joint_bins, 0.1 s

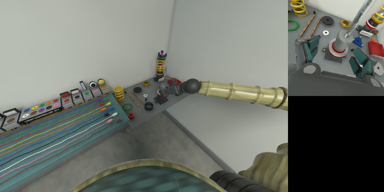R joints 119 78 56 133 56 41 46, 677 -297 870, 71 32 -63, 42 -91 1, 97. Torso joints 487. Base. Camera 131 -18 1342, 73 -14 -67, -19 -98 0

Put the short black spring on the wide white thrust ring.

131 123 130 132 130 132 134 222 128 128 128 128
